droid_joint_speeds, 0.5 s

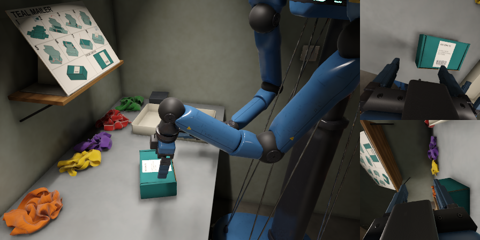R joints -24 -33 107 77 46 20, 410 -242 964, 93 -36 -4, -3 1 -100, 63. L joints -17 24 96 11 -109 13, 559 28 1009, 11 -23 -97, -16 -97 21, 94. Torso joints 756. Base. Camera 703 694 1548, -26 -83 -48, -96 29 1

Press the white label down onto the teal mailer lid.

[0.00, 0.01, -0.02, -0.01, 0.00, 0.01, 0.01, 0.02, 0.01, -0.01, 0.01, -0.01, -0.01, 0.00, 0.000, 0.000, -0.001, -0.001]
